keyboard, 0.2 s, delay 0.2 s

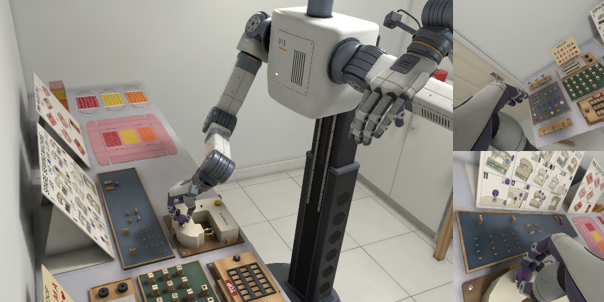R -100 776 1013, 0 100 0, -90 0 43, 19, tips 15 29 125, 24 62 125, 6 63 126, -10 43 56, -22 42 51. L 290 324 707, 0 100 0, 85 0 53, 96, tips 15 12 123, 21 -106 124, 4 -106 125, -13 -107 122, -28 -104 102. Base. Camera 859, 2 48 88, 100 -4 0

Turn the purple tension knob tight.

R> q2 z2 thumb -1 -12 2 index 0 5 1 middle 0 7 2
